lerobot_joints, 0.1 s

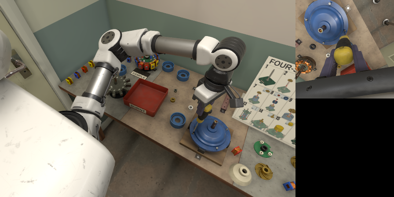R joints -22 106 70 109 67 103 19, 583 -252 1032, -1 1 -100, -93 38 1, 30. Torso joints 572. Base. Camera 199 -266 1499, 54 34 -77, 53 -85 -1
{"j1.pos": -22.0, "j2.pos": 106.4, "j3.pos": 70.2, "j4.pos": 109.5, "j5.pos": 67.0, "j6.pos": 102.5, "j7.pos": 19.2, "grip.pos": 27, "t1.pos": 572.3, "forward.pos": 0.0, "left.pos": 0.0, "turn_left.pos": 0.0}

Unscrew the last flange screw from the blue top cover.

{"j1.pos": -21.7, "j2.pos": 106.1, "j3.pos": 70.1, "j4.pos": 109.4, "j5.pos": 67.5, "j6.pos": 102.9, "j7.pos": 48.5, "grip.pos": 18, "t1.pos": 572.8, "forward.pos": 0.1, "left.pos": 0.2, "turn_left.pos": 0.0}
